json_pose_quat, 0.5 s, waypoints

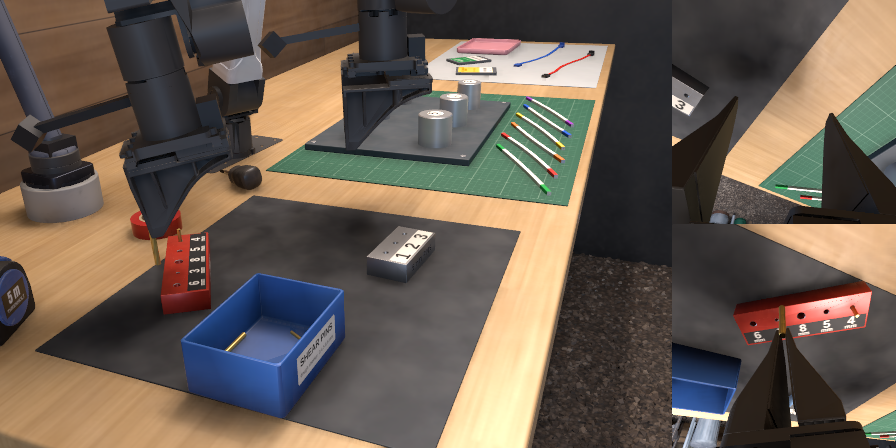R 286 -107 925, 12 10 -99, -66 75 -1, 5. L 364 158 960, 3 0 -100, -51 86 -1, 75. Camera 751 -533 1190, -47 78 -41, 87 50 -3
{"right": {"position": [0.286, -0.107, 0.925], "rotation": [0.075, -0.349, 0.934, 0.024], "gripper": 0.005}, "left": {"position": [0.364, 0.158, 0.960], "rotation": [0.014, -0.264, 0.964, -0.003], "gripper": 0.075}}

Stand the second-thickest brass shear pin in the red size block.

{"right": {"position": [0.319, -0.119, 0.925], "rotation": [0.065, -0.348, 0.935, 0.020], "gripper": 0.000}, "left": {"position": [0.365, 0.157, 0.960], "rotation": [0.013, -0.265, 0.964, -0.003]}}
